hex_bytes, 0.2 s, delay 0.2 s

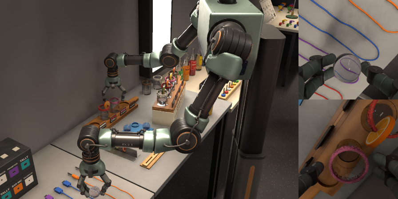R -196 876 1594, 0 100 0, -99 0 -14, 74, tips 0 -46 146, 12 45 147, -12 45 147. L -196 859 867, 0 100 -1, 100 0 -3, 35, tips 0 26 146, 12 -26 146, -12 -26 147. Base. Camera 970, 0 48 88, 100 0 0

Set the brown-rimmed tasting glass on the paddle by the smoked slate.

6A26BC79D8107918966708008008008008008008008008007FB800801800800800D74800800800800800800800800800800800800
